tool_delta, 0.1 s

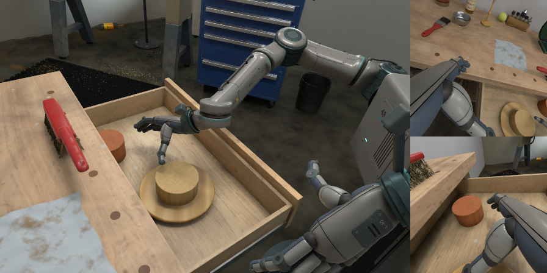R -125 537 571, -59 68 -44, -54 8 84, 93, tips 15 -37 105, 22 130 99, 3 132 103, -13 132 99, -32 124 77. L 127 330 235, -48 61 64, 56 -35 75, 93, tips 15 37 105, 21 -130 99, 4 -132 103, -13 -133 99, -32 -124 77. Camera 621, 5 65 76, 100 -7 0

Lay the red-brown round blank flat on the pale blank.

R512548518505503496500t500500499i500500500m500500500r500500500l500500500 L500500500t500500499i500500500m500500501r500501500l500500500
